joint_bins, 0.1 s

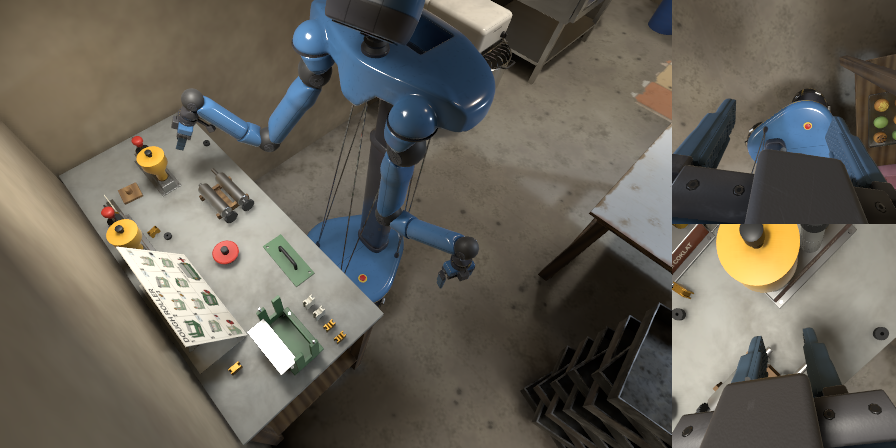R joints 32 26 114 0 -113 0, 527 -496 244, 40 -25 -88, -53 -85 0, 39. L joints 98 -7 125 0 -113 -28, 35 524 55, -1 9 -100, 94 -34 -4, 94. Torso joints 703. Base. Camera 728 675 1380, -33 -39 -86, -78 63 1

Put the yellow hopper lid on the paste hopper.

done
